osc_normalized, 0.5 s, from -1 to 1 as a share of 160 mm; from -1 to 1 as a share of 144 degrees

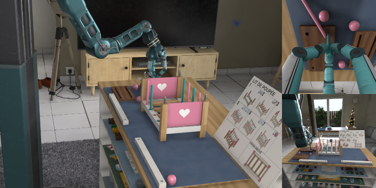R 466 275 131, 0 0 -100, -98 21 0, 6, tips 0 -11 152, 10 6 152, -10 6 152. Base. Camera 466 -1671 795, -3 93 -36, 100 5 4

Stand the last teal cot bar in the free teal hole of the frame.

[-0.002, -0.002, 0.135, 0.000, 0.000, 0.000, 1.00, 0.000, 0.022, -0.013, -0.028, -0.015, -0.020, 0.025, -0.016, -0.020, 0.000, 0.000, 0.000]
